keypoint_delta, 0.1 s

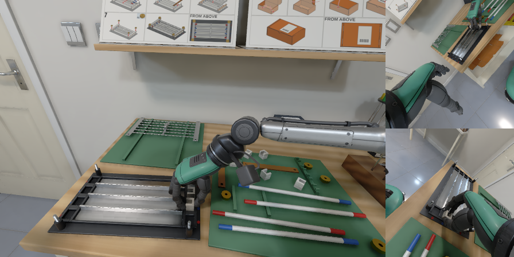R 3 347 252, 0 100 -5, -100 0 3, 16, tips 15 31 124, 24 62 125, 6 63 125, -10 43 56, -22 42 51. L -403 186 47, -1 100 0, -42 -1 -91, 96, tips 15 12 123, 21 -106 124, 4 -106 125, -13 -107 122, -28 -104 102. Base. Head -6 14. Camera 1197, 1 49 87, 100 -3 0

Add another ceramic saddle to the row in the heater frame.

R503503497480500505510499504t500507498i500497499m501497500r500499500l501499501 L500500500 B500500500
